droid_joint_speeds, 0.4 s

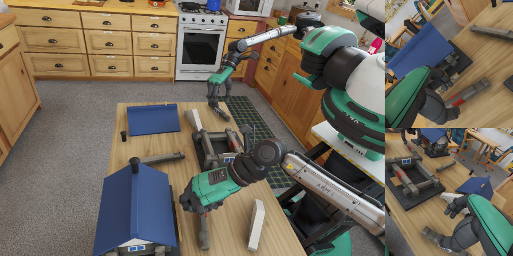R joints 95 133 -93 136 114 -43 -16, 323 -376 821, -5 28 -96, 98 20 1, 43, tips 15 17 124, 24 75 125, 6 76 126, -10 40 66, -21 40 59. L joints 87 30 -78 99 48 -69 49, 589 0 796, 0 0 -100, -93 37 0, 43, tips 15 -18 124, 24 -76 126, 6 -76 126, -10 -40 66, -22 -39 60. Torso joints 141. Base. Camera 797 275 1280, -39 -70 -60, -90 42 10

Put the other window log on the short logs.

[-0.01, 0.14, -0.24, -0.09, 0.03, 0.16, -0.11, 0.54, 0.000, 0.000, 0.000, 0.000, 0.000, 0.000, 0.000, 0.000, 0.000, 0.000, 0.000, 0.000, 0.000, 0.000, 0.000, 0.00, 0.00, 0.00, 0.00, 0.00, 0.00, 0.00, 0.55, 0.000, 0.000, 0.000, 0.000, 0.000, 0.000, 0.000, 0.000, 0.000, 0.000, 0.000, 0.000, 0.000, 0.000, 0.000, 0.000, 0.000, 0.000, 0.000]
